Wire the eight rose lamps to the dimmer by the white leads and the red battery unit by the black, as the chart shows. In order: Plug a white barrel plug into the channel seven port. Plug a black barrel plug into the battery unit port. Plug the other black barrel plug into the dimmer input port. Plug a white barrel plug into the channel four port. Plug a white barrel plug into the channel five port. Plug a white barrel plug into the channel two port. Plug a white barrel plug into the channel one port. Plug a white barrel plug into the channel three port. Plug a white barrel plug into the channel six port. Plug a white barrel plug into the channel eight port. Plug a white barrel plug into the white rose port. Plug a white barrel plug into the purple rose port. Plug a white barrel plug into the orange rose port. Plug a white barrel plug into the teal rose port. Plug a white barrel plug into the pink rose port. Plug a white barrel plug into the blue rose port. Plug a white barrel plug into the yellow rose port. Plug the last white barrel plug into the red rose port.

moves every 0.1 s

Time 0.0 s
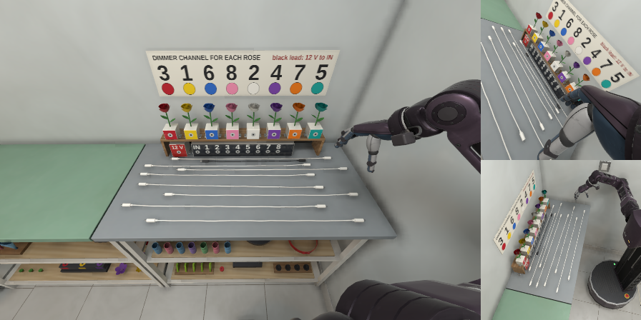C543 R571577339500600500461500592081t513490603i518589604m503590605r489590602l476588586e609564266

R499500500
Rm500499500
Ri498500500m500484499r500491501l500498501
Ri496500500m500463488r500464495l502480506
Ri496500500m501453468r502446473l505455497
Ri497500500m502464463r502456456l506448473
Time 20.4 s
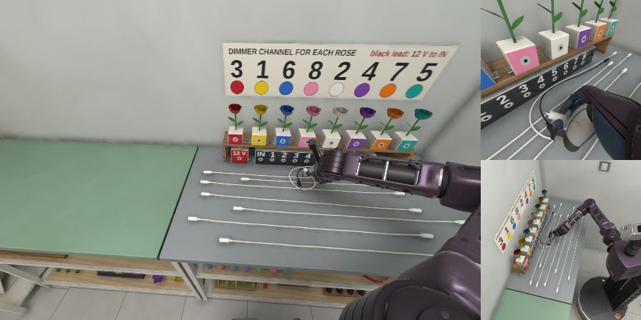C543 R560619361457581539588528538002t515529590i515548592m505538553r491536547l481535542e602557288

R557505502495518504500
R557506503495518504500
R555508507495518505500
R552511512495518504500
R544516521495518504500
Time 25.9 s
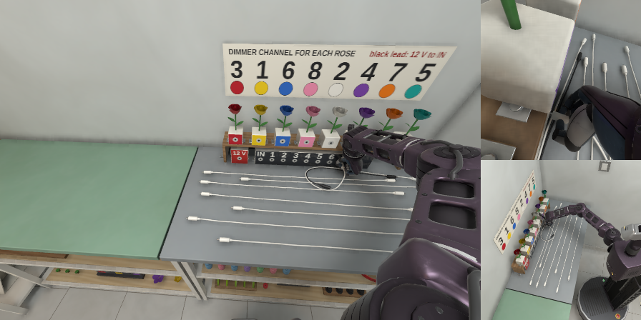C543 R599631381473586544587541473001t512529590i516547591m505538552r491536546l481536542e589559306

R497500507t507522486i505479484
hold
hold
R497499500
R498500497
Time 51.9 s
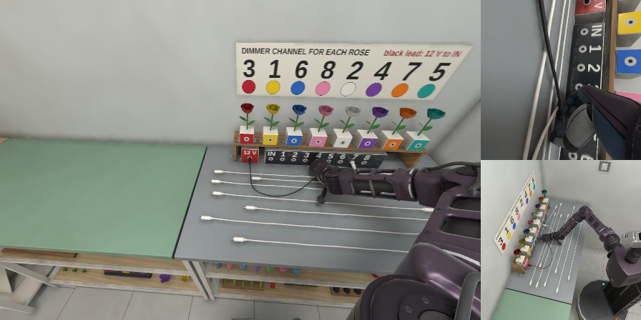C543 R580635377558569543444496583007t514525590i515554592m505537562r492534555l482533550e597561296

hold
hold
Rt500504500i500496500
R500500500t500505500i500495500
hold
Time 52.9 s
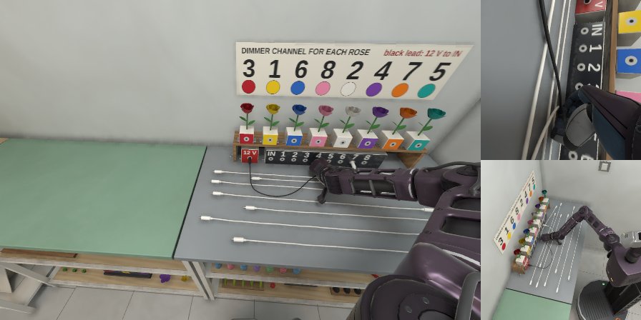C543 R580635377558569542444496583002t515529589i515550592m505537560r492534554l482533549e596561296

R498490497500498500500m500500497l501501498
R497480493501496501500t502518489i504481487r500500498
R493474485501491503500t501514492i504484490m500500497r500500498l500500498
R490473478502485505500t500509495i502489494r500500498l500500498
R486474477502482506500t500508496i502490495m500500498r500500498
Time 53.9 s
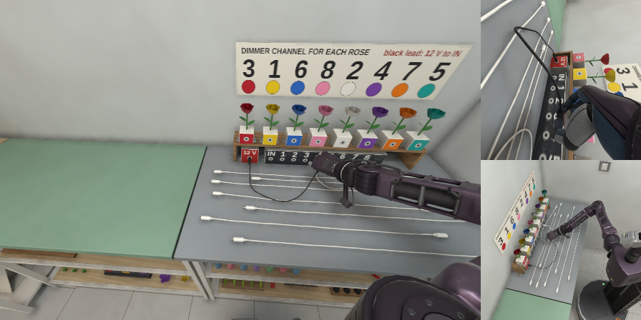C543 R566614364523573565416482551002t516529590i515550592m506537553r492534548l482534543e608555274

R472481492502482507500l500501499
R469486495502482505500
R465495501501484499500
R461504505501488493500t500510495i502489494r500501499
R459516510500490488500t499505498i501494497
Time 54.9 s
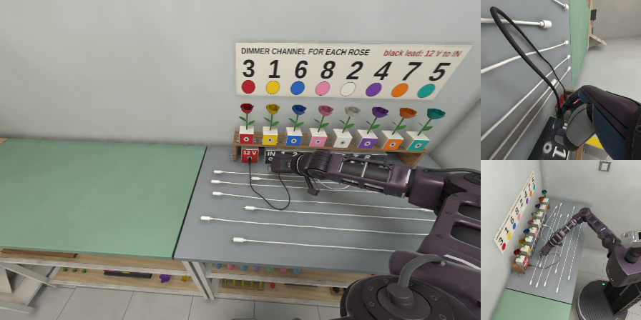C543 R535621371511571570401504513002t515529590i515549592m505538553r491536547l482535542e595567297

R485519530500494487500t502512494i502488493
R491511527500496491500t502513494i502487492
R497505517
R499501506
R500499500501500500500t501511494i501488492
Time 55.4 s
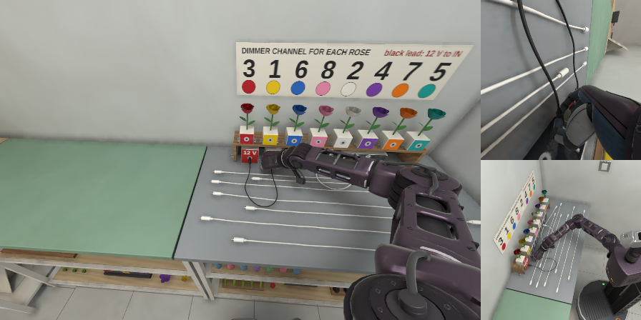C543 R530629384518569570402520505002t515530590i517549593m505538553r491536547l482535542e586573306

Rt501507497i500492495
Rt501504498i499494496
hold
Rt502505498
hold
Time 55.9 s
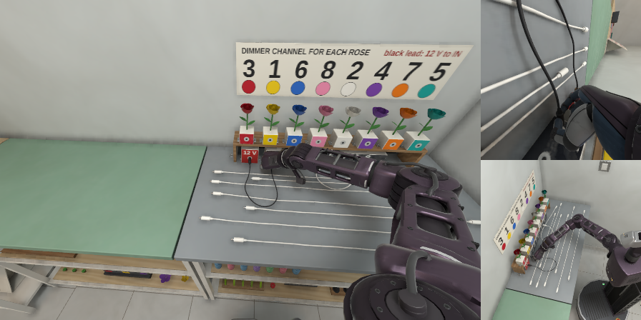C543 R530629384517568571402520505002t516529590i516549592m505538553r491536547l482535542e586573306

R500500500t501506497
R502500501500501500500
R502500502500502500500i500493496
R501500502
R500500503t501507497
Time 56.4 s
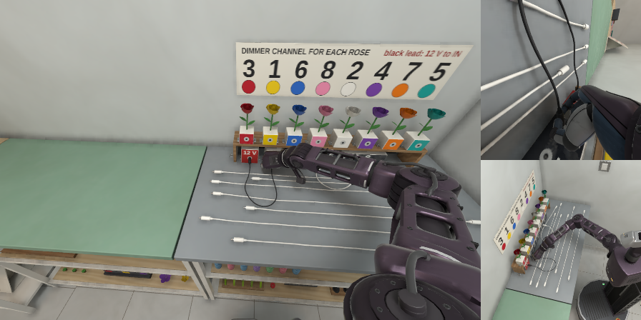C543 R531629385519568571402520506002t516529590i515549592m505538553r491536547l482535542e586573306

R500499503
R500499503
R500499503
hold
R499499501
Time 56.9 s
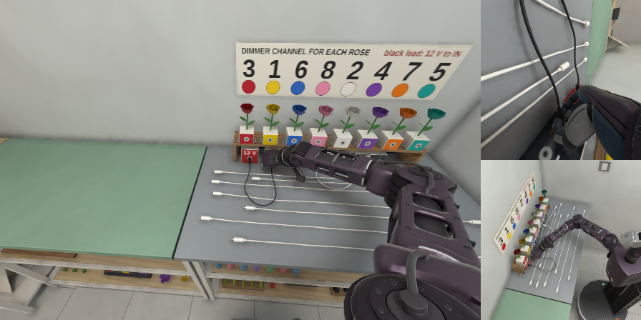C543 R531629386519568570402520506002t517529590i515549592m505538553r491536547l482535542e585573307

Rt500507497
R500499500t500508497
R500499500t500510496i502491496
Rt500511495i502489494
Rt500513493i503487492
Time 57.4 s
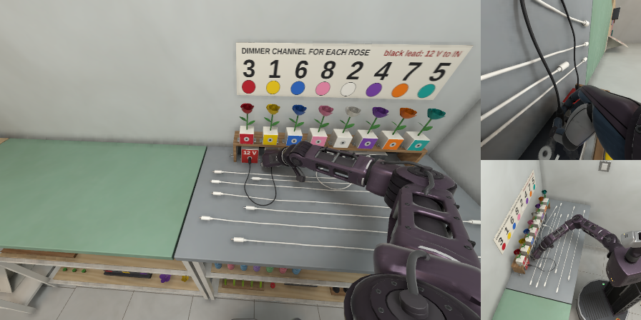C543 R531629387519568571402520506002t517530590i515549592m505538553r491536547l482535542e585573307

Rt501519488i504481487r500500501
R500500500t502522485i505479484
Ri505478484
hold
R500500502r500500499
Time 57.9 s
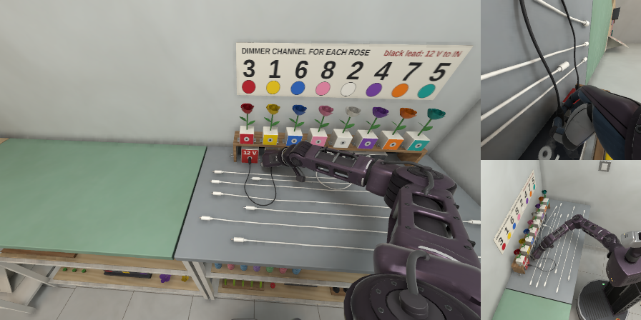C543 R531629387519568571402520506001t517530590i515549592m505538553r491536547l482535542e585573307

R501500504
R501499506
R502498508
R502498509
R503498510t498519488i505478483
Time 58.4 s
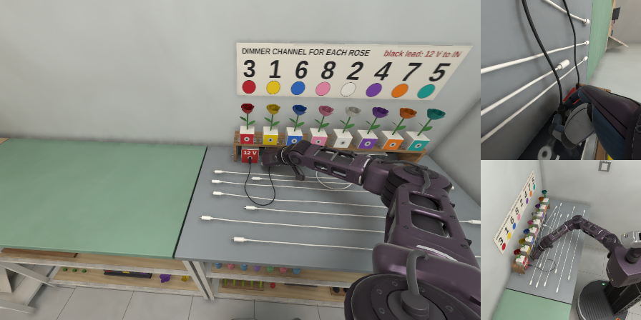C543 R531629389518569570402520506000t520534588i515549592m505538553r492536547l482535542e584573308

R503498509
Rt498514492i503485490
Rt499515490i504483488
Rt499516490
Rt498517488i504482485
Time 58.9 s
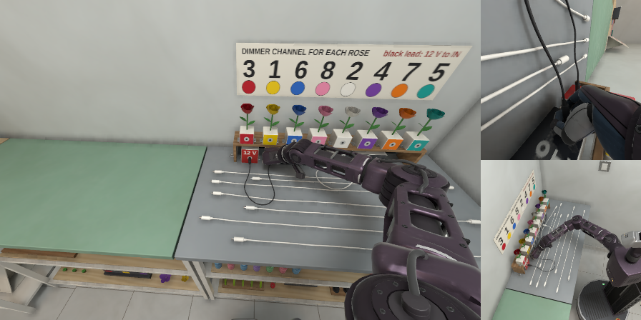C543 R531629390518567571402520506000t522539587i516542590m506538552r492536547l482535542e583573309

R500501502i504482485
R500501500t496513491i504483486
R500501498t492496504i500497498m500499502r500500501l500500502
Rt491491507i499503501m500499505r500499504l500499504
Rm500499507r500499506l500498505
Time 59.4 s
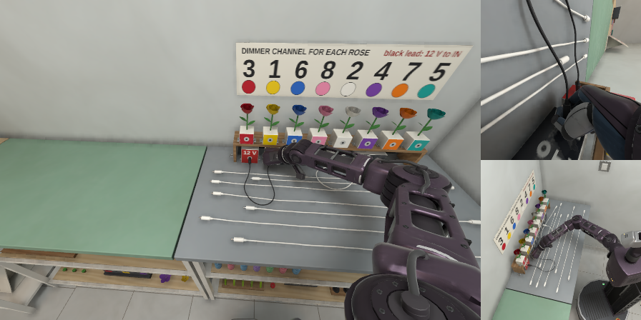C543 R532629389519568571402520506000t523544585i516541592m506537553r492535548l482535543e583573308

Rt492493505m500499507r500499506l500498505
Rt492495504i500499498m500500506r500499504l500499504
Rt492493505i500500499m500500505
Rt492493504m500500505r500500502l500500502
R498501494499504500500
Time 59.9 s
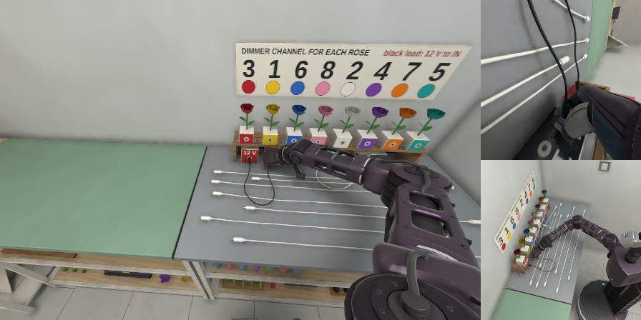C543 R532629389518568571402520506000t523544587i516542593m506536557r492534554l482533548e583573308

R497501487500508501500r500500501
R500499477501512502500m499500505
R504494471502515503500
R510490470502518504500
R515487472503519505500
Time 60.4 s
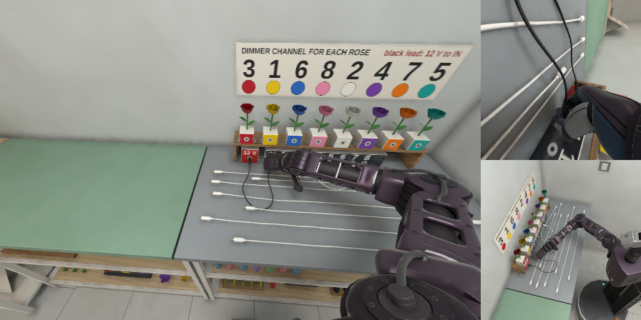C543 R533628380529568568404517524000t523544587i516542593m505536558r492534555l482533549e589574301

R518486473503519505500
R518486474503519504500
R519487475503519504500
R521488475503519504500
R528489475502519504500
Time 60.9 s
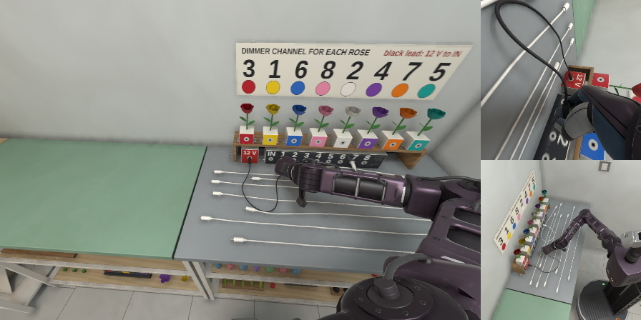C543 R543621367544567559416507554000t523544587i516542593m505536558r492534555l482533549e597568294

R535492474502518504500
R540498476502516504500
R542505479502515503500
R537515482502514503500
R527523485501512503500
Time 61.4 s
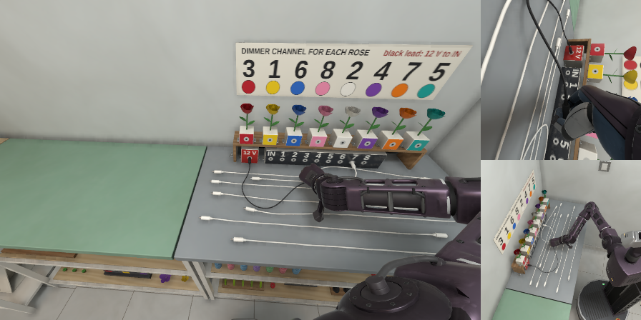C543 R563621354556569547437499578000t523544587i516542593m505536558r492534555l482533549e603556286

R517527490501509502500
R511526496
R505523500500502500500
R503518502
R501511502
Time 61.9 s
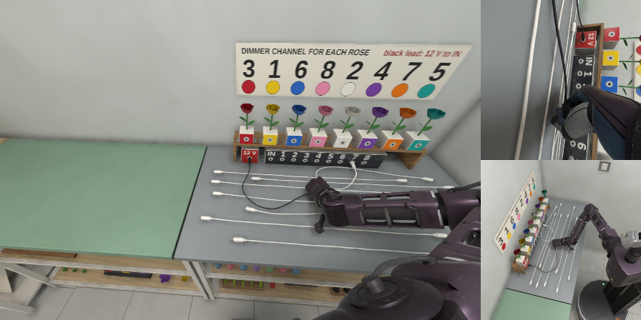C543 R569633352558569542444497583000t523544587i516542593m505536558r492534555l482533549e602561287

hold
hold
R499501500t494493504m500500502
R499502501t494491504i500503498l500500501
Rt493485505i499508499
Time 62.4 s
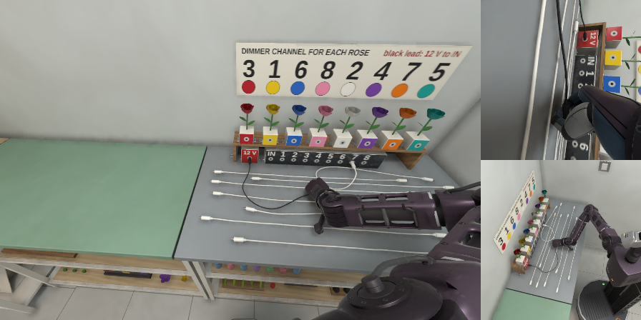C543 R570634352558569543444497583000t523543586i516542593m505536558r492534555l482533550e602561287

Rt493480506i499513499
R499501500t493480505i499512499
R499499499t493484502m500500503
R497488496t496489500m500501503
R495477493t498495500
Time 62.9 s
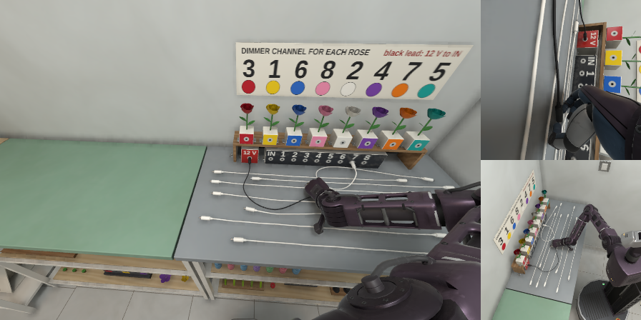C543 R569634352558570542444497583011t514523591i515555592m505536561r492534555l482533550e602560286

R495480494t501501500
hold
Rt501503500
hold
hold
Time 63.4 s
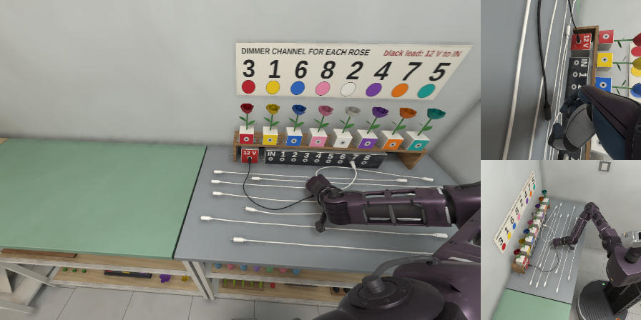C543 R568628350558569542444497583011t514523591i515556592m505537563r492534555l482533550e603557286

hold
R496507502500508500500
R494514505500515500500
R495517505500512500500
R496516502
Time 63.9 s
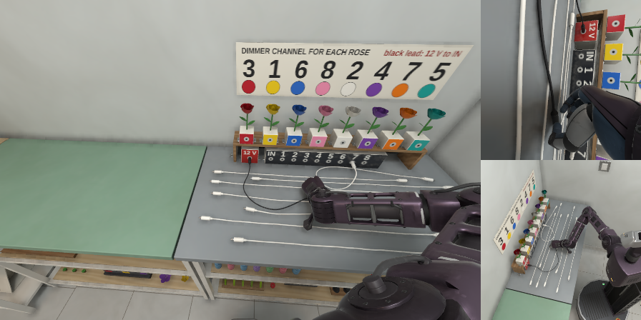C543 R567633352563570534456497590011t514523591i515556592m505537563r492534555l482533550e601566289

R498510500501501500500
hold
R500501499500500500500
hold
Rt502500500
Rt501503500i500495500
R499500500
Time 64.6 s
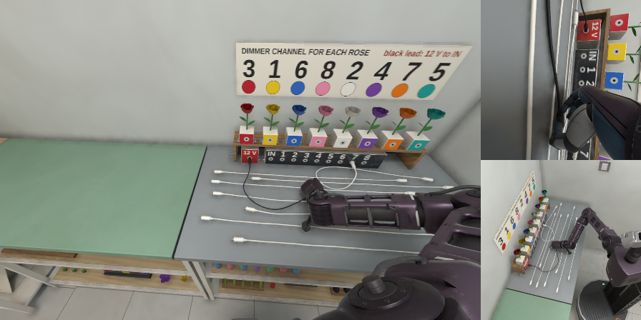C543 R567635352563569534456496590010t513524590i515555592m505537563r492534555l482533550e600568289

R499499500t501504501i500495500
Rt501503500i501494499
Ri501495500
Rt500498500i500499500
Rt501505497i501494496m500500499r500500499l500500499
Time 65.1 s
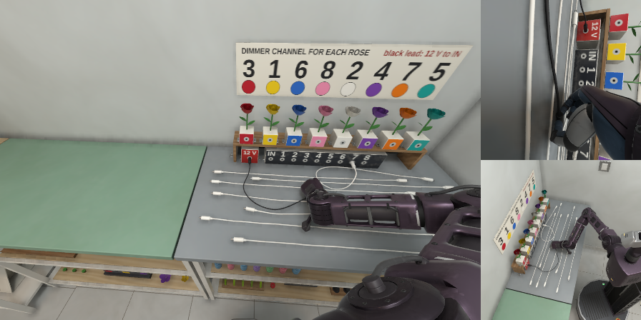C543 R567635352563570534456496590004t514526591i515549592m505537563r492534555l482533550e600568289

Rt502512493i502489492m500500497r500500497l501500498
R499494500500499500500t502513493i503488492
R497483501500497499500t501508496i501492495m500500497l501500498
R494474503499493498500m500500497r500500498l501500498
R491469506498487497500i502492496r500500498
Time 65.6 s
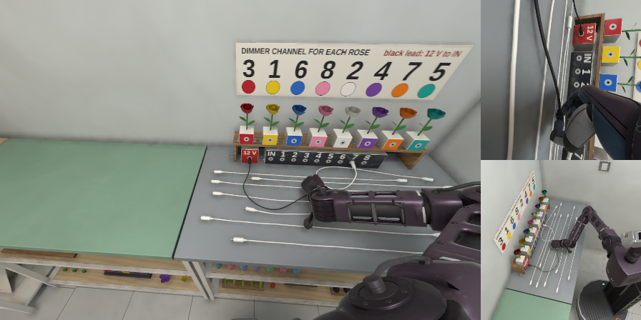C543 R566629352563569536452497588003t515527590i515548591m505537559r492534552l483533548e601564288

R485471508498482496500m500500497r500500498l500500498
R479477510498480496500r500500498l500500498
R473484511497480496500t501510495i501490494m500500498r500500498
R470489511497480496500t502512494i501489493m500500498r500500498l500500498
R468494511497480496500t502513494i501487492m500500498r500501498
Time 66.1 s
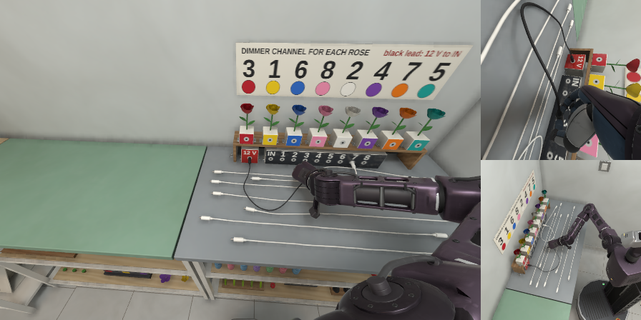C543 R555619358553567552427505568003t514527589i517548591m505537555r492534549l483533545e602560288

R466498513498479497500t502515492i502486490l500501499
R466501515498480497500t502516491i503485490m500501498
R466504517497480496500t502518490i503483489r499501499e488517515
R468508520497480496500t502517491i503483490l500501499e486515517
R471511523497479496500
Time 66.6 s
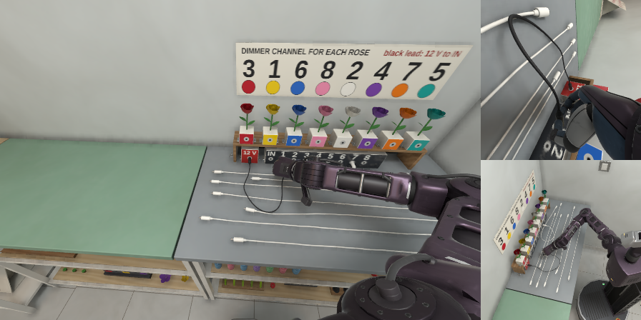C543 R538620366537567564408514538003t515527590i516548592m505538552r491535548l482534544e596568295

R477514526497480496500t502516492i502485490r500501499
R484517528498480496500t502514493i502487491l500501500
R490516529498482497500t502511495i502489493
R494512529499487498500t501510495i501490494
R496507522500493499500t501509496i502492495
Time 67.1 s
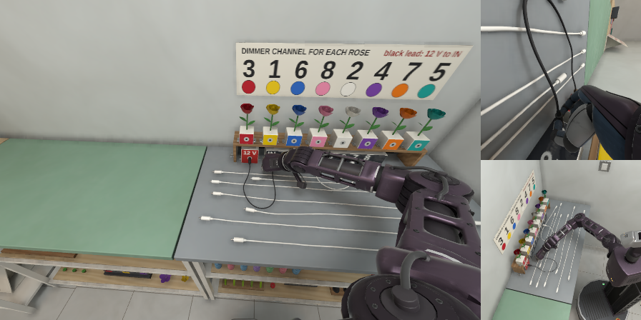C543 R530628381519569570402520508003t515527591i515547592m505538552r492536547l482535543e587573304

R498503510500497499500
Rt501507497i501494496
Rt500505498i500496497
Rt500504498i500496498m500500501r500500501
Rm500500502
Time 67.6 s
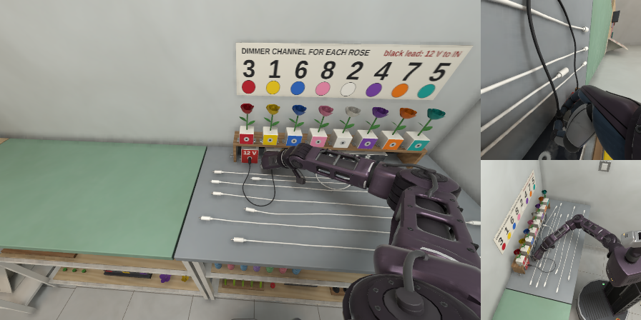C543 R530629384518569571402521505003t514527590i515548592m505538552r492536547l482535543e586574305

Rt501505498i501495497m500500501
R500500500499498500500
R500499501499497500500r500500499
R500499502499497500500t501506498m500500499
R500499503i501494497
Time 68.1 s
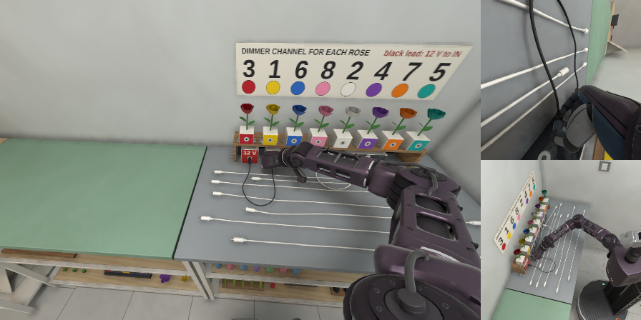C543 R530629384516569570402521502003t515527590i515548592m505538553r492536547l482535543e585573306

R500499503
R500499502
R500499501
hold
hold
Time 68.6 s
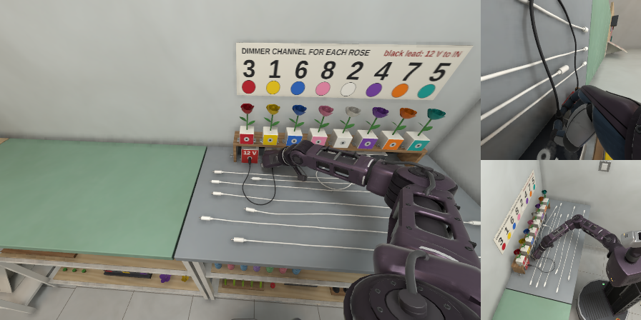C543 R530629386515570570402521501003t515527591i515548592m505538553r492536547l482535543e585573306

Rt500507497i501493496
Rt501511495i502490494
Ri502489493
Rt501512494
R499499500i502488493
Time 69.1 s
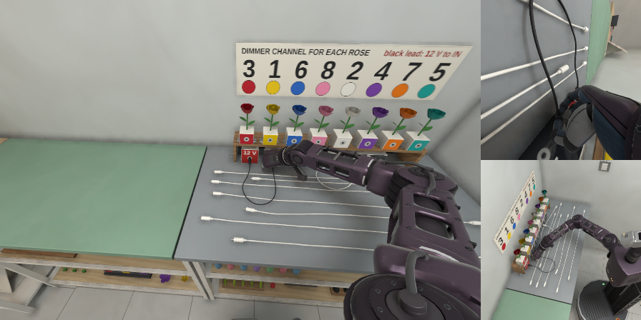C543 R531629386516570570402521501003t515528590i519547592m505538553r492536547l482535543e585573306

R498500502
R498500504
R500499506t502513494i502487492
R501499507t502516492i503486491
R501499509t502518490i504484488
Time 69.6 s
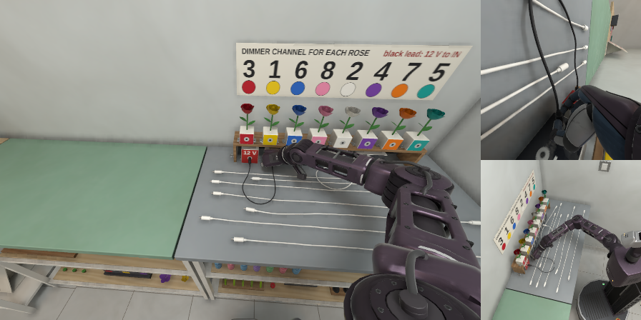C543 R531629387515570570402521501003t515527590i516548592m505538553r492536547l482535543e584574308

R500500509t502520489i504482487
Rt501522487i504480484
Rt501524485i505479483
hold
hold
R501500502i505478483
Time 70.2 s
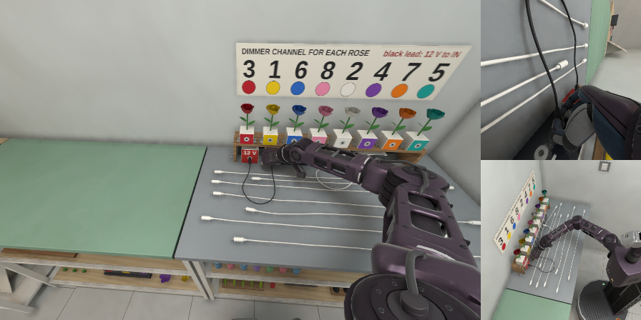C543 R530629389515570570402520501003t517528591i516548592m505538553r492536547l482535543e583574309

R501500501
hold
R501500502
R501500505
R501500507
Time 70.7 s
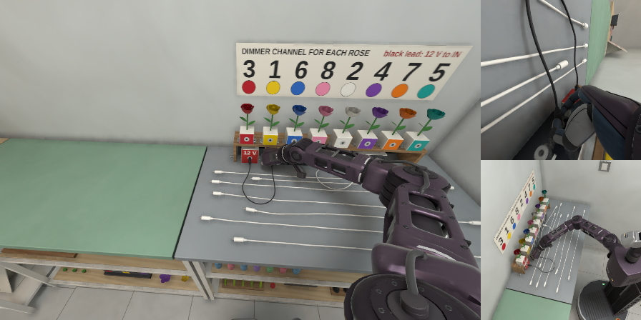C543 R530629389515570570402520501002t517528591i516548592m505538553r492536547l482535543e583574308

R501500508
hold
hold
hold
hold
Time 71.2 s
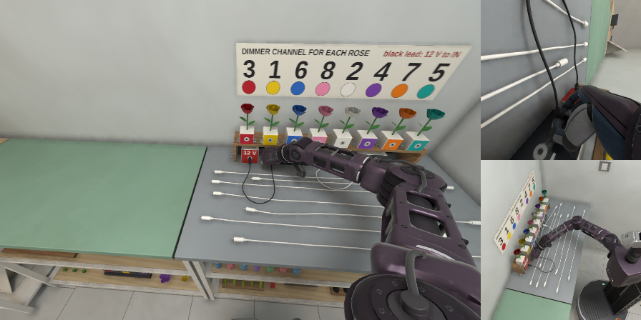C543 R530629390515570570402520501002t517528591i516548592m505538553r492536547l482535543e583574309

R501500500
R501500497t499523484i505478482
R500501496
hold
R500500497
